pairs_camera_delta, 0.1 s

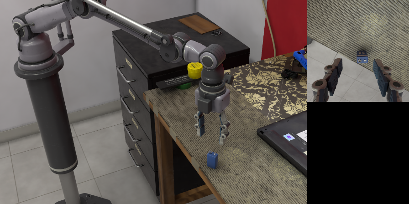R 158 86 1086, 8 81 58, 80 30 -53, 56. Camera 796, -6 -82 -56

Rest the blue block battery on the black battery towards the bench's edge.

position x=+1 y=+16 z=-7 rotation rx=-1.0 ry=-2.3 rz=-0.9
